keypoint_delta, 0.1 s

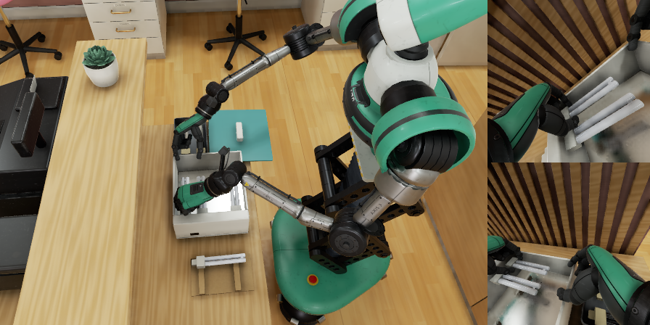R -157 1032 771, 6 73 -68, -100 0 -9, 33, tips 15 14 124, 14 80 126, 7 43 74, -10 40 66, -22 39 59. L -146 1051 590, -18 98 -8, 98 19 7, 11, tips 20 -31 123, 18 -71 127, 7 -45 63, -10 -43 56, -22 -42 51. Base. Camera 1134, 2 81 59, 100 -2 0

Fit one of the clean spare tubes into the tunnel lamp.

R500509506506502503497502502t484500498i499502500m500500500r500500500l500500500 L501467501504501500495500500t500501500i500502500m500500500r500500500l500500500 B500500500
